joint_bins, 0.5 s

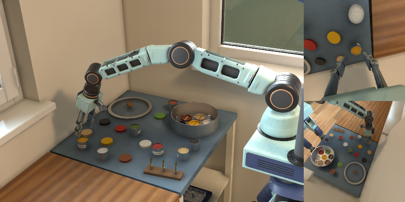R joints -9 69 15 44 -23 50 21, 788 171 97, 34 1 -94, -5 100 0, 62. Torso joints 381. Base. Camera -254 1245 990, 48 -74 -47, -85 -52 -5

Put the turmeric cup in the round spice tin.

125 128 126 133 128 122 133 114 128 128 128 128
